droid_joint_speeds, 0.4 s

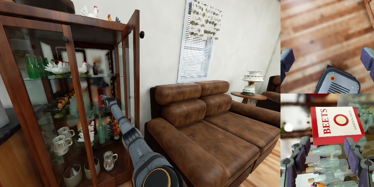R joints 56 48 48 25 -32 -88, 696 -737 969, 82 -54 -18, -15 10 -98, 59. L joints 32 127 134 113 -75 -116, 385 329 1002, 45 17 -88, 44 -89 6, 106. Torso joints 482. Camera 85 -89 1265, 33 -90 -27, -94 -35 0

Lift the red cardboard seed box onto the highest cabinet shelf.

[0.12, -0.13, -0.09, -0.53, -0.03, 0.43, 0.45, 0.00, 0.01, 0.00, 0.01, 0.01, 0.00, 0.00, 0.000]
